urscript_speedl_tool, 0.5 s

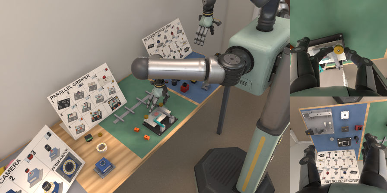R 312 756 1346, 0 100 0, -70 0 -72, 126, tips 0 -75 145, 23 74 147, 0 74 147, -23 74 147. L 4 1020 1048, 0 100 -2, 89 1 46, 26, tips 0 23 145, 23 -80 144, 0 -21 146, -23 -89 140. Base. Camera 1098, -6 67 74, 100 9 0

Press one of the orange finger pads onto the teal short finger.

speedl(in_tool([0.000, 0.000, 0.000, 0.00, 0.00, 0.00]), a=5) # right
rq_move(0) # right
set_thumb([0.000, 0.000, 0.000]) # right
set_index([0.000, 0.000, 0.000]) # right
set_middle([0.000, 0.000, 0.000]) # right
set_ring([0.000, 0.000, 0.000]) # right
speedl(in_tool([-0.010, -0.013, -0.034, 0.00, 0.00, -0.03]), a=5) # left
rq_move(189) # left
set_thumb([0.000, -0.001, 0.000]) # left
set_index([0.000, -0.023, -0.015]) # left
set_middle([0.000, -0.002, 0.000]) # left
set_ring([0.000, -0.014, -0.011]) # left
set_base([0.000, 0.000, 0.000])
